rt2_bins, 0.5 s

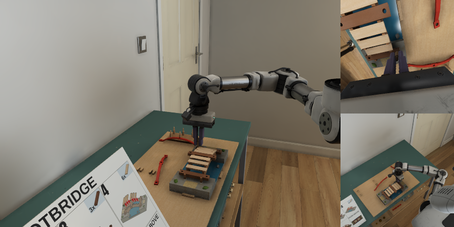R 674 -97 79, 0 0 -100, 100 -1 0, 9. Base. Camera 416 765 529, 37 -86 -35, -92 -39 -3

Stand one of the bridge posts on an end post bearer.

0 128 128 125 128 128 128 239 128 128 128
